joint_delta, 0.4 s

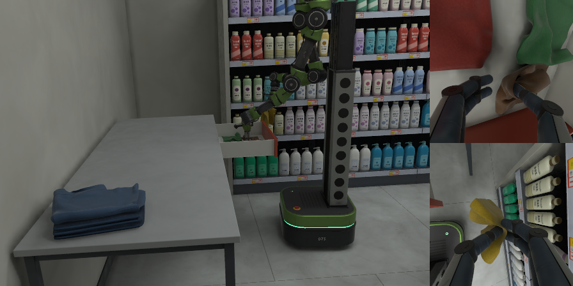R joints 42 -23 113 20 -97 38, 303 -387 833, 25 -34 -90, 8 -92 37, 0, tips 0 -5 144, 12 8 146, -12 8 146. L joints -12 14 44 73 -64 70, 473 -12 712, -2 -39 -92, 11 -92 38, 30, tips 0 24 145, 12 -23 146, -12 -23 146. Torso joints 718. Base. Camera 490 2461 1452, 8 -95 -30, -100 -7 -4

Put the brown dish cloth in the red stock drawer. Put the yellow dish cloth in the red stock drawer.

Rt500527483i500478489m500479490 L473449663383468589494t500495499i500504499m500504499
